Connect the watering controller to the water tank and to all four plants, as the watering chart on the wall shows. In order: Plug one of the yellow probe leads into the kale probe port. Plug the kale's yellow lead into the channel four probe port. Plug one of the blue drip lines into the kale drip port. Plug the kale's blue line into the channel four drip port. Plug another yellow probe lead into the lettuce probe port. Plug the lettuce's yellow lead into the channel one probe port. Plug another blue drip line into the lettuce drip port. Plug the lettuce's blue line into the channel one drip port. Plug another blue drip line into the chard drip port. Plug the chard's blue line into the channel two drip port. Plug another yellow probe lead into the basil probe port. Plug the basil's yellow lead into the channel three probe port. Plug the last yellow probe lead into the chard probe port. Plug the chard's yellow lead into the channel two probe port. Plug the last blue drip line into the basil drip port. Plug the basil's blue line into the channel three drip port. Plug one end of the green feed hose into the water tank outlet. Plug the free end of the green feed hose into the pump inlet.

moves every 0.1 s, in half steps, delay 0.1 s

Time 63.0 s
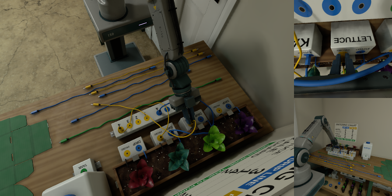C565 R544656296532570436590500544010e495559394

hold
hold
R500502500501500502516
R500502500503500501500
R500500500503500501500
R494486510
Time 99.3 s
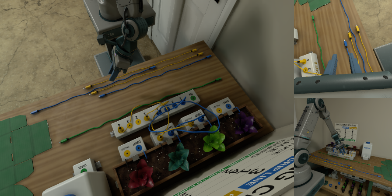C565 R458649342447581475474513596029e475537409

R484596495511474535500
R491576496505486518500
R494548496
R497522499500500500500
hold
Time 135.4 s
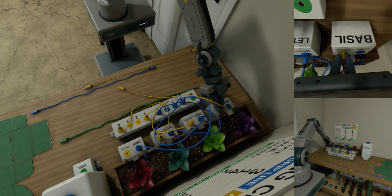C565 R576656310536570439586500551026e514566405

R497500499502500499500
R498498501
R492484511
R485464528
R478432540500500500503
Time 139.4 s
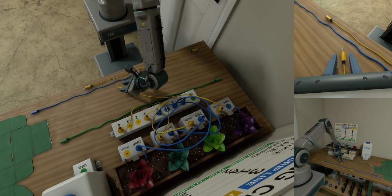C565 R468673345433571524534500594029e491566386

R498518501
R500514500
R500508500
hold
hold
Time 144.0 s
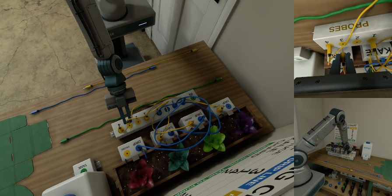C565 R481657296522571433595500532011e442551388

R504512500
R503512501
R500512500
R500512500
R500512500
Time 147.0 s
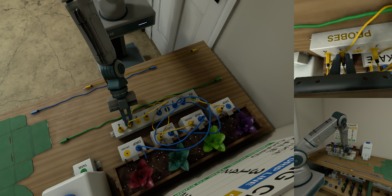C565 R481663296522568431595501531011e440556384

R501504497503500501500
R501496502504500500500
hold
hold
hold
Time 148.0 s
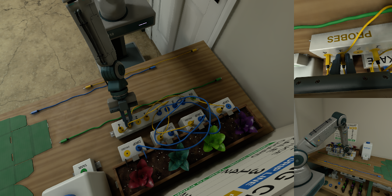C565 R481664295522571433595500531011e442555384

hold
R500500500
hold
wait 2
R500500500500500500514
hold
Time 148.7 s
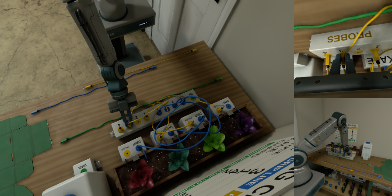C565 R481664295522571433595500531011e442555384

hold
hold
R497492508500500500503
R492474524
R487446540
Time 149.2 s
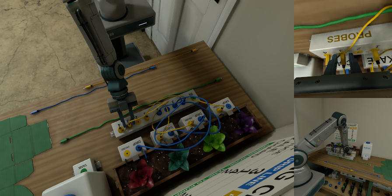C565 R481663296522571433595500531028e441553386

R484414548
R483392547501498502500
R488382538504494504500
R492384524506488512500
R496394513513480525500
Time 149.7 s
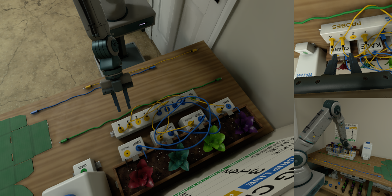C565 R477639307522572434594502534028e445535407

R495404512515472535500
R488408517517468538500
R472420530518470540500
R459440548518470540500
R452468560518470540500
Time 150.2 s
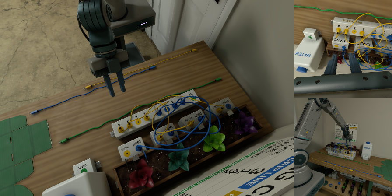C565 R473616313512585450579522557028e455527422

R446498566518470540500
R444522567518468540500
R446536566518468540500
R449540567518470540500
R449540564518470540500
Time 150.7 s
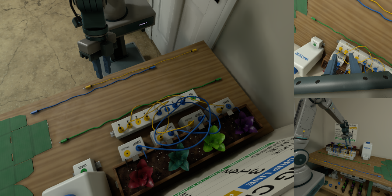C565 R460618330493593464549534580028e455525429

R451542563520470539500
R451546558520470539500
R454552555518468540500
R455558552517468538500
R458566546517470538500
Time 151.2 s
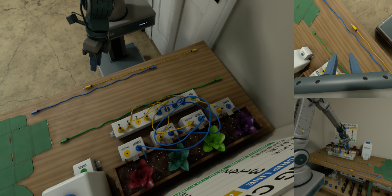C565 R447630345468591474512531594028e457525430

R462572535518470540500
R471578526518470540500
R473582518517470538500
R479586511517470538500
R483588502518468540500
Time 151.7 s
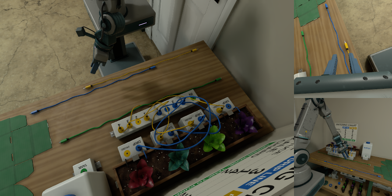C565 R439650353445580476478514597028e466532414

R487582497515472535500
R491568496507484519500
R493548499
R497524499
R500506500500500500500
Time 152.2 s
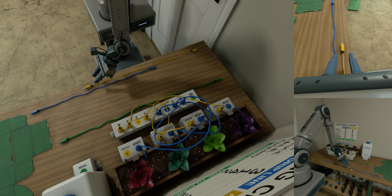C565 R436667353435571473462500593028e475544399

hold
hold
R488504495
R477508489
R465510484500498500500
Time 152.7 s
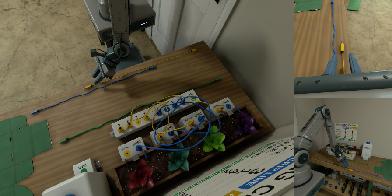C565 R434668352435571474462500593028e475545398

R462512483
R462520483
R468526485e487522471
R479526490e492522475
R492522497e500518482
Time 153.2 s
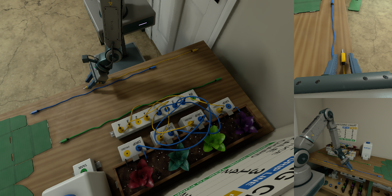C565 R425673348435571473462500592028e472549392

R498518501e504516487
R500514500e504512489
Re502508495
hold
R500504500
R500504500500500500472
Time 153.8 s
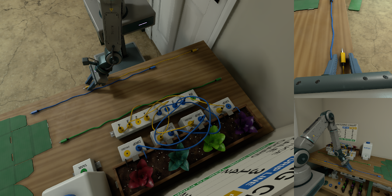C565 R425676348435571473461500592028e473551390

hold
hold
hold
hold
hold
R503484496
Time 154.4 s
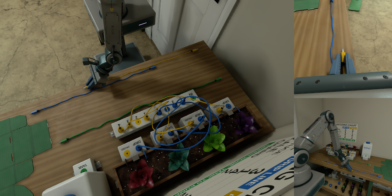C565 R425676348435570472461500592011e473551390

R506462490501502497500
R510430484495510485500
R511408481488522472500
R511398478484528463500
R513398478483530462500
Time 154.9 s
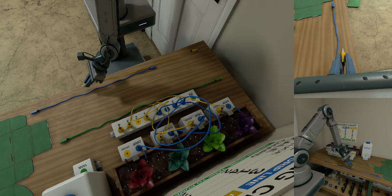C565 R427660344442577475472510595011e463537404

R518402473483532462500
R522406469483532462500
R528414459483532462500
R535420449483530462500
R543434438483530462500
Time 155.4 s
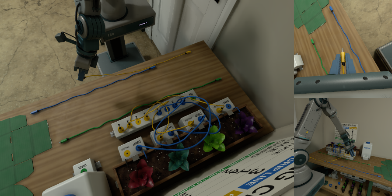C565 R433636336463589475506529595011e453528419

R547446429482530460500
R552460422482532460500
R555470418482532460500
R559480416483530462500
R558482415483530462500
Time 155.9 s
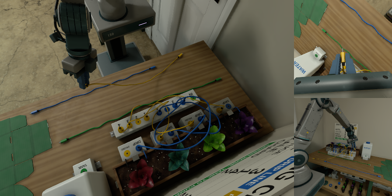C565 R446625317487594467542535583011e450531413

R558482415483530462500
R558480415480530461500
R558480415480530461500
R558482415482532460500
R559484414483532462500
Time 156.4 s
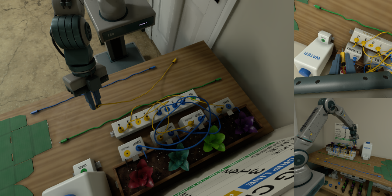C565 R461620295508588454573527562011e450538402

R561486413481530463500
R560498416481530463500
R557518417481530463500
R548554431484526468500
R536586448488518477500
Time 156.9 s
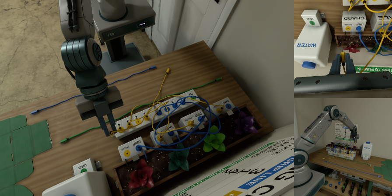C565 R476620273520575437593506537011e453548390

R520612469494510488500
R509620487
R502600499
R498568501
R499532503
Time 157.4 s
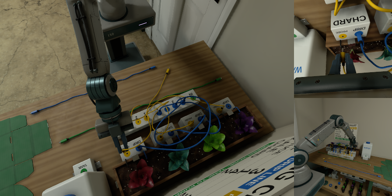C565 R479646267522571433595500531011e452560380

R501512502
hold
hold
R502502499
R503506501
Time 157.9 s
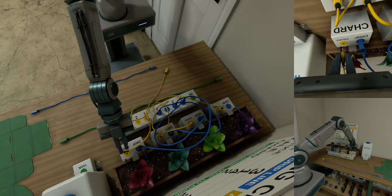C565 R479648267522571433595500531011e451561379

R504510500
R504512500
R504510498
R504510498
R502510499
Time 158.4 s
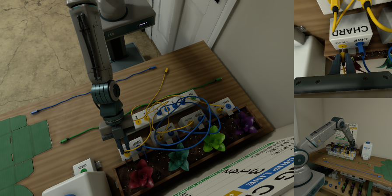C565 R480651267522571433595500531011e452563378

R500512500
R498512501
R500512500
R501514502
R501516502
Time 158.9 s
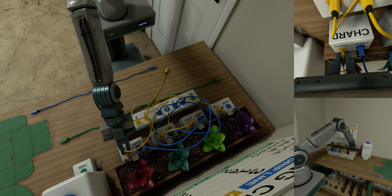C565 R480653267522570432595500531011e452564377

R501518502
R501518502
R501522502
R501526502
R501530502
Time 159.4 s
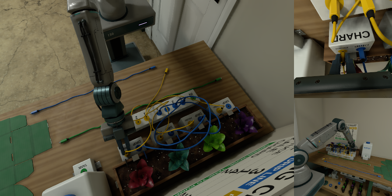C565 R480655267522569431595500530011e451565377

R500532500
R501530502
R501536502
R500504500503500501500
hold
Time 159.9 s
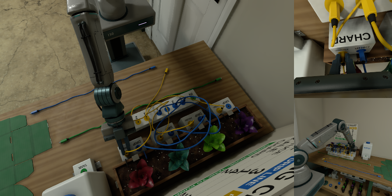C565 R481656267522569431595500530011e450566377

hold
hold
hold
hold
R501504502503500501514
hold
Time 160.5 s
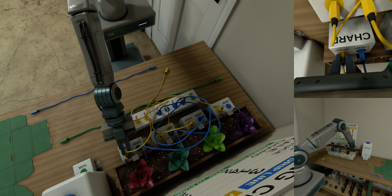C565 R480656267522570432595500530023e451565377

R500502500503500501500
hold
R498490510500500500503
R492472524
R487442540
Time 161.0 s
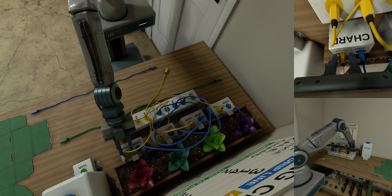C565 R480654269521571432595500530028e451563378

R482412549
R484392548503500501500
R488380538506500499500
R497380529518504500500
R503382528531510500500
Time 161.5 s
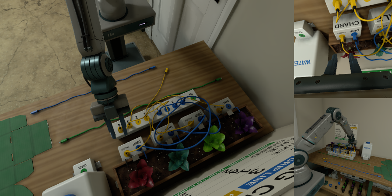C565 R476628280521574436596498529028e451545394

R523402549542514499500
R541440580547516501500
R554482603550516501500
R563518611552516501500
R562542612551516499500
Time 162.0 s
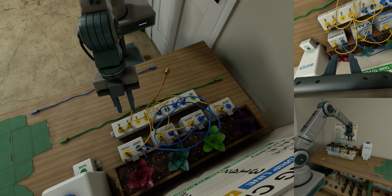C565 R487615300515593467598489514028e463539402

R561552611551516499500
R563552611552516501500
R563554611554516500500
R562556610554516500500
R562554610551516499500
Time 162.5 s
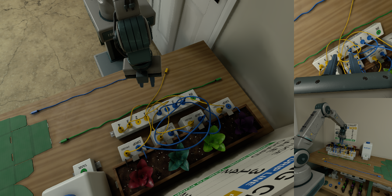C565 R502628328514599509599487493028e470541401

R561558608551514499500
R558564605551514499500
R552576594552516501500
R547588584551516499500
R537600569549516500500
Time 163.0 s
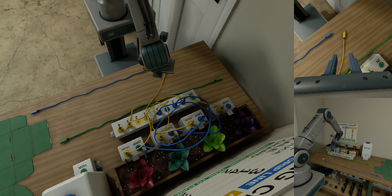C565 R517646353518586548597493475028e477550393

R524608553548516498500
R515600535538512499500
R507578519520506499500
R505544511
R503518505
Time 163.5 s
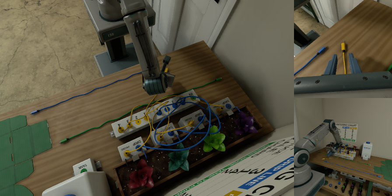C565 R521667361524570567594500466028e480567381

hold
hold
R503502510
R507506523500502500500
R513506534
R513508538500502500500
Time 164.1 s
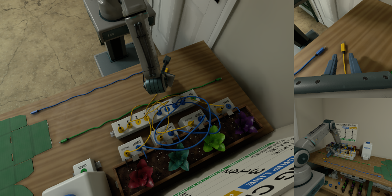C565 R522669364524571567594500466028e481566382

R513516538500502500500
R512522532
R508524521500502500500
R503522510
R501518502
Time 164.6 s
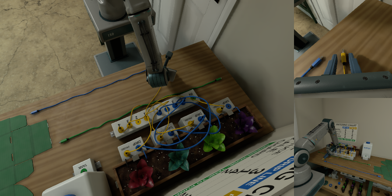C565 R525673372525571566593500464028e483566382

R500514500
R500508500
R500506500498500501471
hold
hold
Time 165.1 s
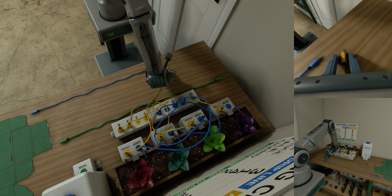C565 R524675372525571566593501464012e483567382

hold
hold
hold
R502484495
R498458487497500499500
R490420480479494499500
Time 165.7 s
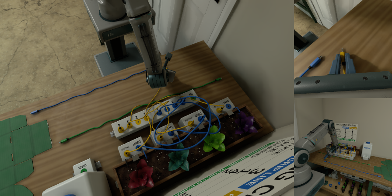C565 R525673371525571566593500464012e482564383

R485392474462486499500
R486378471451482500500
R485380467449482501500
R477386455449482501500
R471392443449480501500
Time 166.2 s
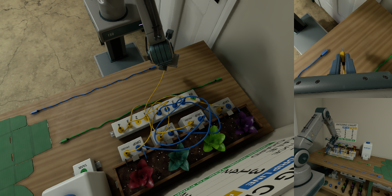C565 R521646364519590539597490478011e477539406

R466406428449480501500
R460420413446482500500
R452440401446482500500
R447454392446482500500
R447464388448482499500
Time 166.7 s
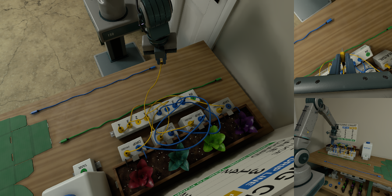C565 R511625343515599497599485501011e470531418

R447468386448482499500
R446472384446482500500
R446480384446484500500
R447508388446482500500
R452540397448482499500
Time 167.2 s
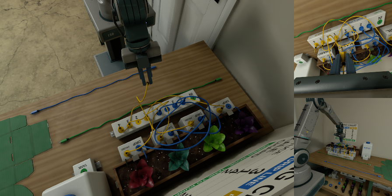C565 R497618314519588456597491523011e463531415

R464582424455486500500
R475612455464490500500
R491632482479494499500
R497632495
R501608502
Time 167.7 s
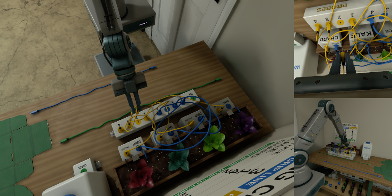C565 R490642300524571434594500534011e454542397

R501572502500500500500
R499534503
R499512503
hold
hold
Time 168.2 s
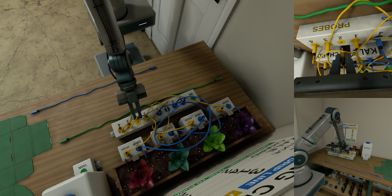C565 R490655300524571434594500534011e453547391

R500502500
R500506500
R499510498
R499512498
R499512498
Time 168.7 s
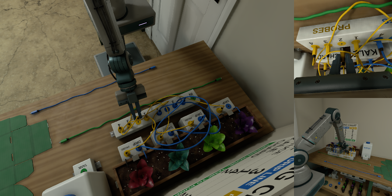C565 R490657300524571434594500534011e453548390

R500510500
R500512500
R500512500
R500514500
R500512500
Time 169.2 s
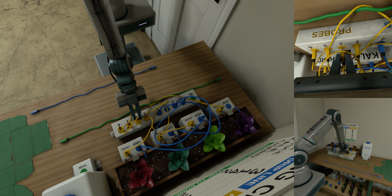C565 R490660300524571434594500534011e453550388

R500512500
R501514502
R501516502
R501518502
R501518502
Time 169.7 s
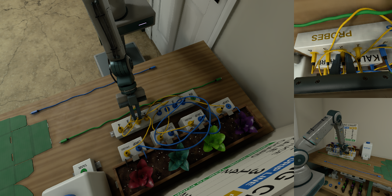C565 R490662300524570433594500534011e453551387

R501522502
R500526500
R500530500
R499502498500500500500
R500502500503500501500
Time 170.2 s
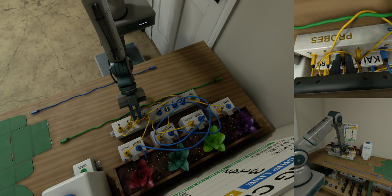C565 R490663300525569432594500534011e452553386

hold
hold
hold
hold
R500502500503500501514
R501502502
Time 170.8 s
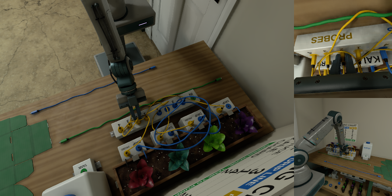C565 R490663300524570433594500534026e452552386

hold
R496484513500500500503
R489464528
R484430544
R482402549
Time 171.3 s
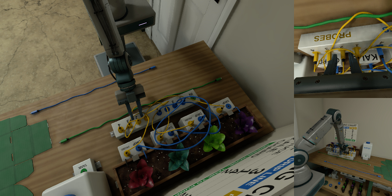C565 R488656305524570433594500534028e451546393

R484382544505504497500
R489376532512508496500
R495382521522516491500
R498392514533524485500
R501402524540530482500
